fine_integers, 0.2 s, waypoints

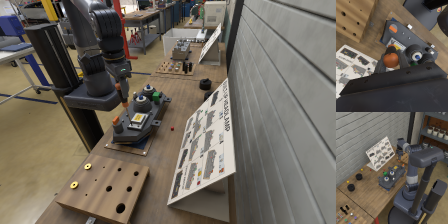R 364 -255 1117, 0 0 -100, -76 65 0, 32. Base. Camera 649 -701 1417, -20 76 -63, 97 23 -3
36449,-25492,111667,13040,-28551,29,3150,0,0,0

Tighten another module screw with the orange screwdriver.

36538,-25594,111740,19787,-24371,38,0,13,16,-2
